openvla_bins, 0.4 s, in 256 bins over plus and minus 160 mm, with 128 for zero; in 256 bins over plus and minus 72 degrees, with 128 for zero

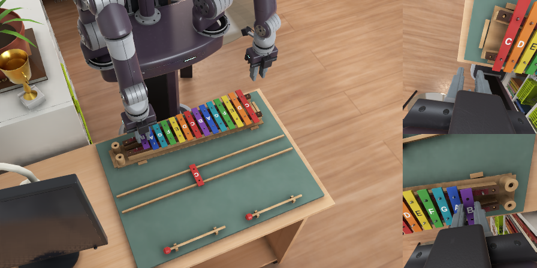R -188 7 1324, -1 55 83, -92 33 -23, 19. L 194 -206 1436, -2 56 83, -92 33 -24, 25. Base. Camera 1189, 1 -56 -83

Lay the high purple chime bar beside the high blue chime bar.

128 131 132 125 127 130 0 128 128 128 128 128 128 67 128 128 128
